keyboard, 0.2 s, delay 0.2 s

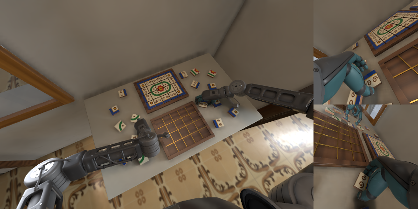R 301 717 314, -1 100 0, -98 -1 20, 57, tips 15 11 124, 23 83 126, 7 83 125, -10 40 66. L -67 691 142, -1 100 0, 48 1 -88, 58, tips 15 -11 124, 24 -83 125, 6 -84 125, -10 -41 66. Base. Head -19 67. Camera 733, 0 92 39, 100 0 0

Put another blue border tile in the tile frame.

R> x11 thumb 0 1 0 index 0 -2 0 middle 0 -2 0 L> x1
